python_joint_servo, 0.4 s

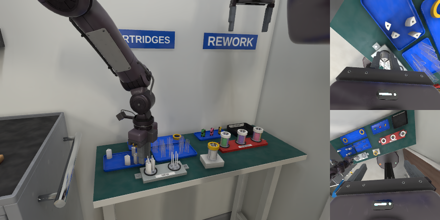R joints 153 -5 -137 100 -25 54 -160, 443 30 496, 0 0 -100, 0 -100 0, 110. L joints 42 72 -89 95 -46 -17 -16, 329 392 61, 0 0 -100, 85 -53 0, 25. Torso joints 923. Base. Camera -216 367 439, 94 -8 -34, -8 -100 2
right.servo_j([2.678, -0.087, -2.388, 1.741, -0.445, 0.949, -2.789])
right.gripper.move(0.110)
left.servo_j([0.736, 1.251, -1.549, 1.653, -0.800, -0.295, -0.274])
left.gripper.move(0.025)
torso.move(0.923)
base.move(0.000, 0.000, 0.000)

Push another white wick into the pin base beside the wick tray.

right.servo_j([2.675, -0.090, -2.389, 1.736, -0.445, 0.951, -2.790])
left.servo_j([0.830, 1.328, -1.496, 1.600, -0.924, -0.181, -0.560])
left.gripper.move(0.028)
